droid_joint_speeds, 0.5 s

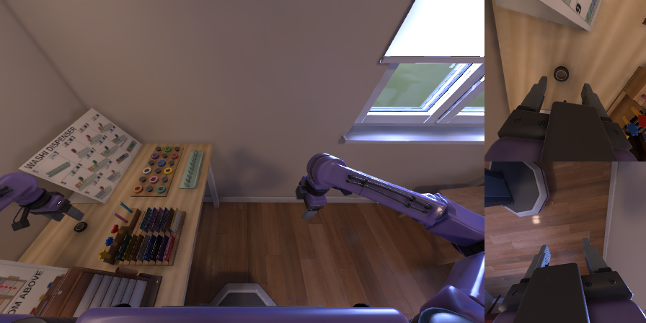R joints 71 66 104 127 -61 -112 6, 400 -220 174, 0 0 -100, 100 3 0, 65. L joints 87 85 71 63 -55 -85 2, 398 688 89, -1 -1 -100, 4 -100 1, 69. Torso joints 798. Base. Head 0 48. Camera 129 1 713, 67 0 -74, 0 -100 0

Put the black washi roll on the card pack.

[0.00, 0.00, 0.00, 0.00, 0.00, 0.00, 0.00, 0.31, -0.07, -0.06, -0.07, -0.07, 0.05, 0.13, -0.09, 0.27, 0.000, 0.000, 0.000, 0.000, 0.00, 0.00]
